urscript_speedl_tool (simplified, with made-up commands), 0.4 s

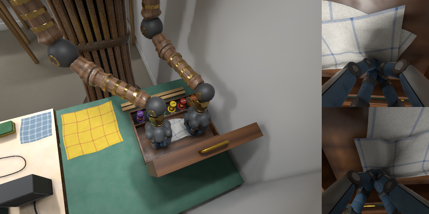R 75 883 280, 14 97 -22, 90 -21 -38, 0, tips 0 -7 180, 7 3 183, -6 12 179, -13 0 179. L 255 883 349, 4 97 -26, 42 22 88, 0, tips 0 13 180, 12 2 182, 0 -5 182, -12 -2 181. Camera 922, 8 87 49, 100 -9 0

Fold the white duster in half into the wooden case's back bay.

right: speedl(in_tool([-0.007, 0.006, 0.010, 0.00, 0.00, 0.00]), a=5)
right: rq_move(255)
right: set_thumb([0.000, 0.000, 0.000])
right: set_index([0.000, 0.000, 0.000])
right: set_middle([0.000, 0.000, 0.000])
right: set_ring([0.000, 0.000, 0.000])
left: speedl(in_tool([-0.007, -0.005, 0.010, 0.00, 0.00, 0.00]), a=5)
left: rq_move(255)
left: set_thumb([0.000, 0.000, 0.000])
left: set_index([0.000, 0.000, 0.000])
left: set_middle([0.000, 0.000, 0.000])
left: set_ring([0.000, 0.000, 0.000])
